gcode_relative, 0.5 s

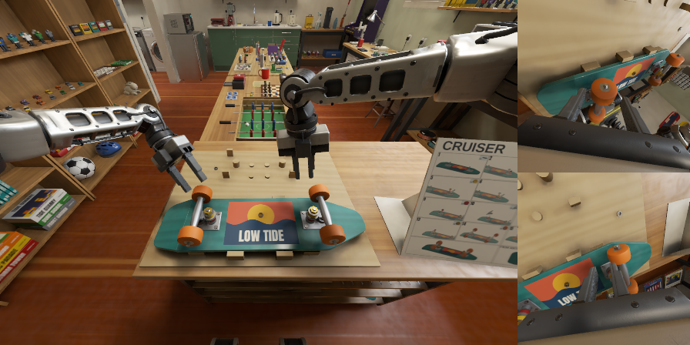R 442 -120 149, -14 -20 -97, -10 -97 22, 23. L 445 182 109, -48 -56 -67, -2 -77 64, 63. Base. Head 0 45. Camera 121 0 473, 71 0 -71, 0 -100 0

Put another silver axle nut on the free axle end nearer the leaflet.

T1 G91 G1 X32.0 Y-60.2 Z-30.0 A-18.0 B-26.7 C-47.3 S23.1
